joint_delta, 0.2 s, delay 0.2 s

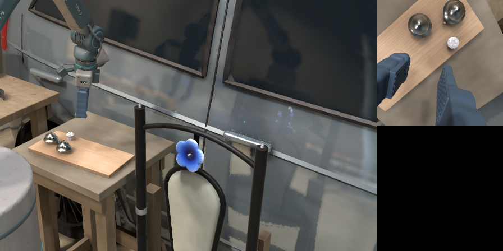R joints 8 53 89 15 38 55, 651 -48 885, 5 15 -99, 96 25 9, 39. Torso joints 261. Base. Camera -802 -616 1623, 88 14 -46, 17 -99 3

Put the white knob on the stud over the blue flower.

R417587396366530536500 B500500500
